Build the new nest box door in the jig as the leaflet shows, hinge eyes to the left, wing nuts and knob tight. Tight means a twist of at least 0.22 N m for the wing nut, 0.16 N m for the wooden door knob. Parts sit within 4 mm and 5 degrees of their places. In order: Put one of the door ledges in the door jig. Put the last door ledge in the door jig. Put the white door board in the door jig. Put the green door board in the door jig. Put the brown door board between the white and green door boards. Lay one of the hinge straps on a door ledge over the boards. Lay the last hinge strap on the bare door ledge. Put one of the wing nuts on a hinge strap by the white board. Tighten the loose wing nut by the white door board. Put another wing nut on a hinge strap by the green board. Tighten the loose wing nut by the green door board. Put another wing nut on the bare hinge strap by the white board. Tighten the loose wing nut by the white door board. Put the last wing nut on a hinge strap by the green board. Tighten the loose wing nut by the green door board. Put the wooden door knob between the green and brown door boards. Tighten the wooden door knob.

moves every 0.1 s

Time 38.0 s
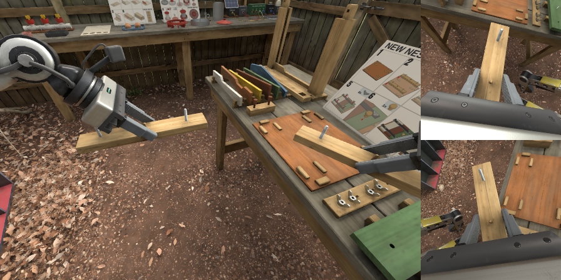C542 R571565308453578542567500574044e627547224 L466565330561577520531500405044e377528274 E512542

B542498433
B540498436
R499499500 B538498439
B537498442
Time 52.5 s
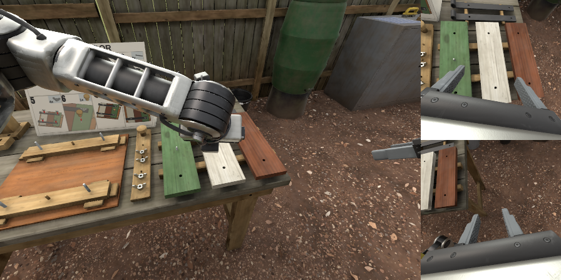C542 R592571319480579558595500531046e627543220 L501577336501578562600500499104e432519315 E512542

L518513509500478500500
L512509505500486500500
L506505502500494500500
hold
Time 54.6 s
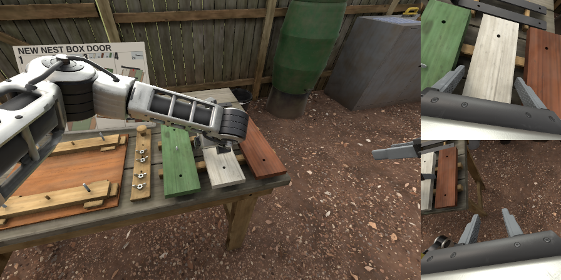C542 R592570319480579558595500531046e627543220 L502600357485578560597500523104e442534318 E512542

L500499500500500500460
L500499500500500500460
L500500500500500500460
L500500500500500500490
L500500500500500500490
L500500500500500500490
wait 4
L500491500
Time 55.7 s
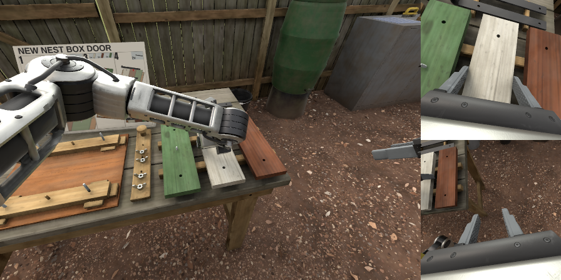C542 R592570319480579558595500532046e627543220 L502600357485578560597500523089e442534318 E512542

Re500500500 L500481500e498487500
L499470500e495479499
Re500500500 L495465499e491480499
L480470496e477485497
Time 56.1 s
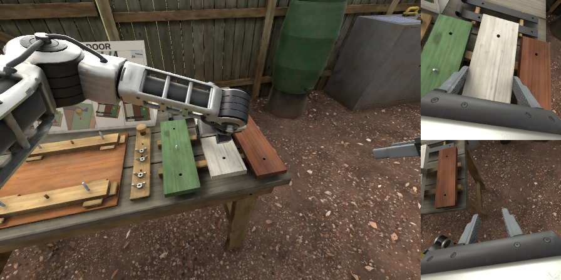C542 R592570319480579558595500532046e627544221 L501588357485578560597500523089e439526317 E512542

L464480493e463488494
L452493490e454494490
L449497490e451496486
L447499489e449496481
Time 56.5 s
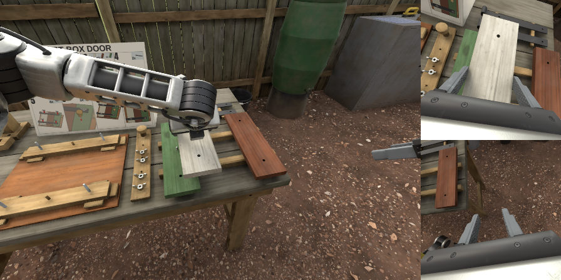C542 R592571319480579559595500532046e627544220 L482584353486578561597500523089e421524313 E512542

L447499489
L448500489
L448500489
L447500489
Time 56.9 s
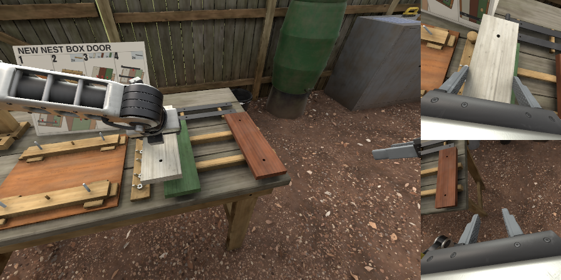C542 R592570319480579559595500532046e627544220 L460583348486578561597500523089e399524301 E512542

L447499489499499500500
L447499489
L448500489
L448500489
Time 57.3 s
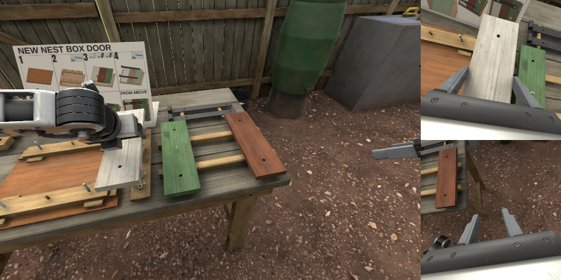C542 R592570319480579559595500532046e627544220 L437583343486579560597500524089e381528280 E512542

L447499489
L447499489
L448499489
L448500489e492516444
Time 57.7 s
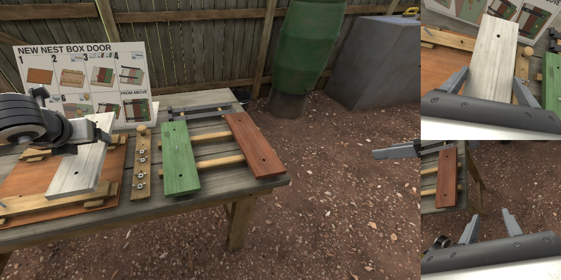C542 R592570319480579558595500532046e627544220 L414583338486579560597500524089e372534255 E512542

L447500488500499501500e497517448
L447499489e501515454
L448499489
L448499489
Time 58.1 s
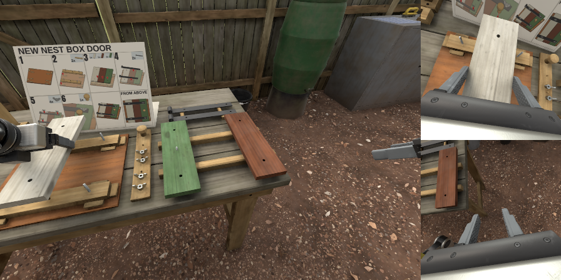C542 R592571319480579558595500532046e627544220 L392584334485579560597500524089e372541235 E512542

L449500489
L454503490e505505479
L463507492e504505485
L479512496e502502493
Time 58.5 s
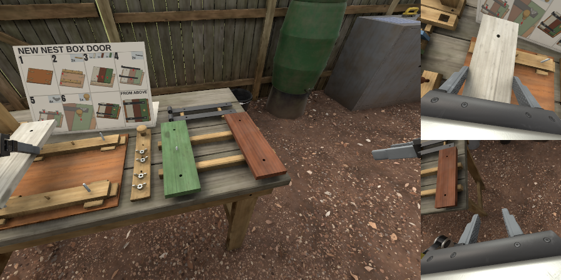C542 R592570319480579558595500532046e627544220 L372585329485579560597500524089e374542225 E512542

L493514499e501502498
L499509500e500501500
hold
L501500499
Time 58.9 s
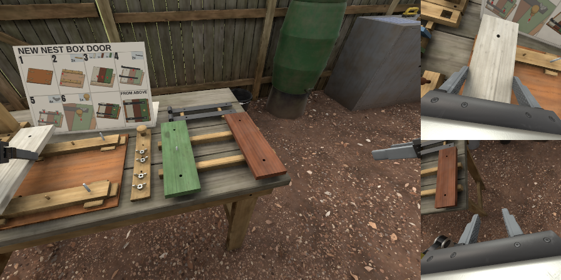C542 R592570319480579558595500532046e627544220 L370589329484579560597501524089e374543224 E512542

hold
hold
L500504500
L500508500
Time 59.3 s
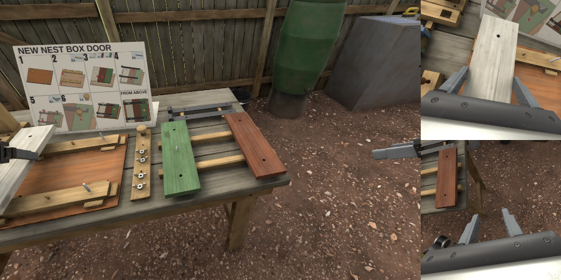C542 R592570319480579559595500531046e627544221 L370590329484579560597501524089e374543224 E512542

L500508500
L501506500
L501503500
hold
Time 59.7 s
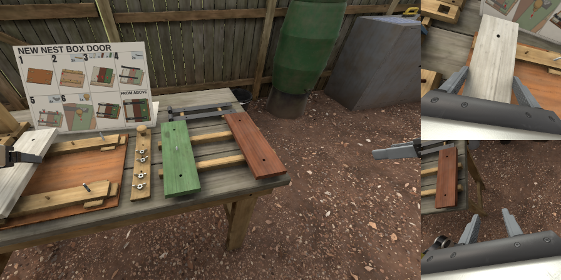C542 R592570319480579558595500531046e627544220 L371593329484579560597501525089e374542225 E512542

hold
L500506500
L499513500
L499515500501501500500
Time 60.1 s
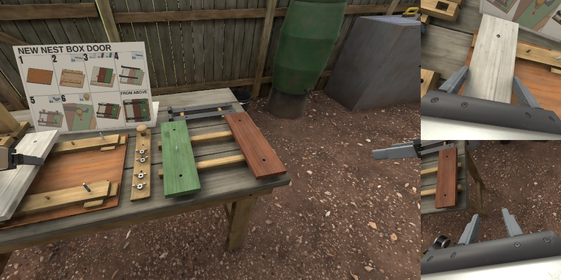C542 R592570319480579558595500532046e627544220 L370596329484579560597501524089e374542225 E512542

L500513500501501499510
L500508500500500500509
hold
hold
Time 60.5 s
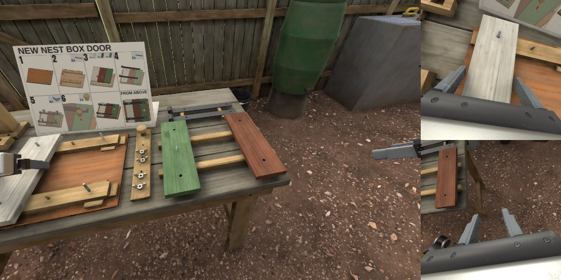C542 R592570319480579558595500532046e627544221 L370599329485578560597501524098e373542225 E512542

L500499500
L500492500
L501482500500500500506e501502496
L505471500e501501496
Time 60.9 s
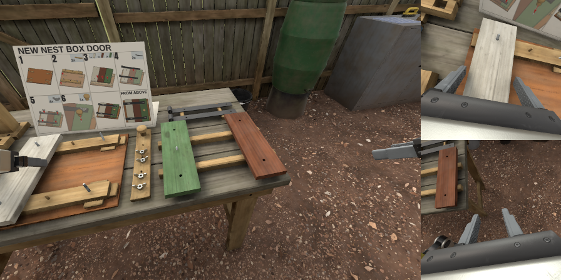C542 R592570319480579558595500531046e627544221 L370595329485578560597501524103e374543225 E512542

L512465500e500498498
L527471501e499499504
L541483501
L550492502500500499500
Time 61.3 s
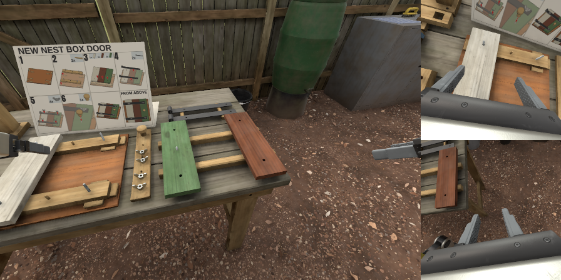C542 R592570319480579559595500531046e627544221 L381584330485578560597501524104e373542226 E512542

L553497502
L554499502
L554499502e496495536
L553499502499501500500
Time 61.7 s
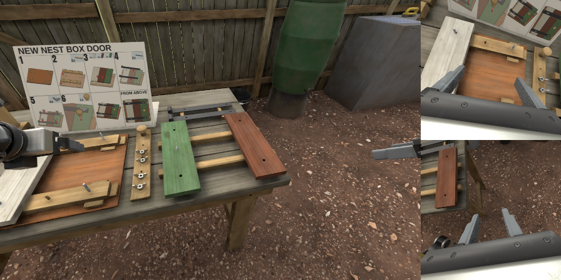C542 R592571319480579559595500531046e627544221 L404583330485579560597500524104e371540238 E512542

L553498502
L553499501
L554499501
L554499501
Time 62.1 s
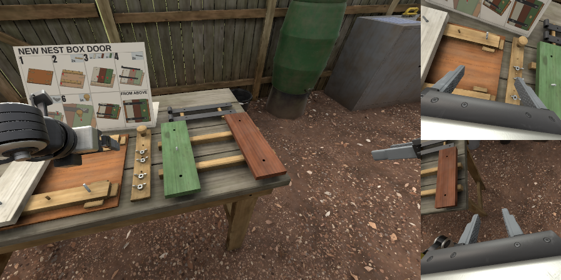C542 R592571319480579558595500531046e627544220 L427582331485579560597500523104e373533262 E512542

L554499502499500499500
L553499502e535480564
L553499502e542481560
L554498502e547485555
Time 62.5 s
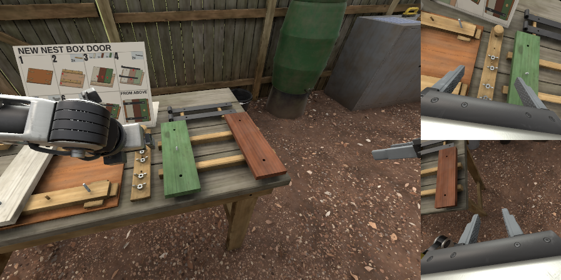C542 R592570319480579558595500531046e627544221 L450582332486579559597500523104e388524290 E512542

L554498501e551488548
L551498501
L546498501500501500500
L535499501
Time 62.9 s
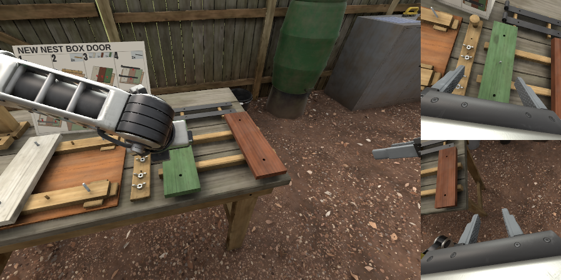C542 R592570319480579558595500531046e627544221 L472580332486579559597500523104e410520308 E512542

L523500501
L511500501
hold
hold
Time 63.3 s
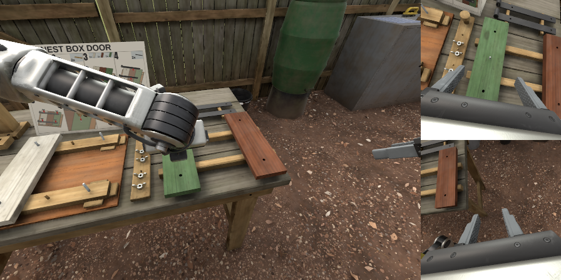C542 R592570319480579559595500532046e627544221 L478580333486579559597500523104e416520311 E512542

hold
hold
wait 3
L498504505
L496508512
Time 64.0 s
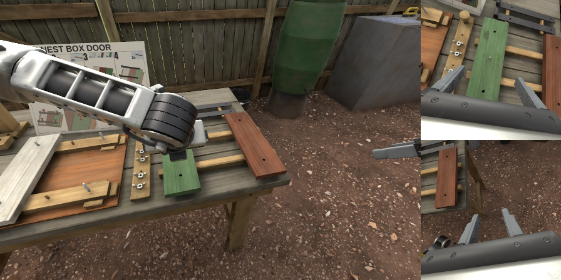C542 R592570319480579559595500531046e627544221 L478581334486579559597500523104e415521311 E512542

L494514519499500500500
L493518524e492507498
L491521527e493507498
L491522528
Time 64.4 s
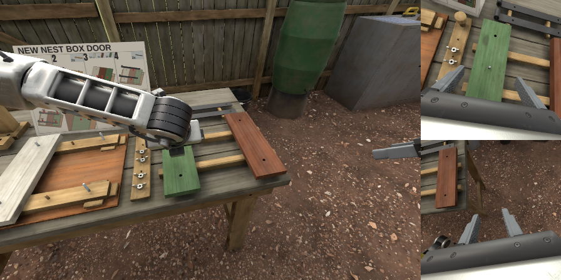C542 R592570319480579559595500531046e627544221 L475588343486580558597500523104e413524310 E512542

L494523521500499499500
L496522513
L499519506500500500500
L500514502
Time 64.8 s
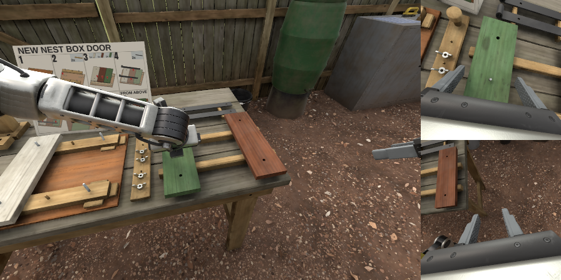C542 R592570319480579558595500531046e627544221 L473598350486580558597500524104e413529310 E512542

L500507500
hold
hold
L500500500500500500460
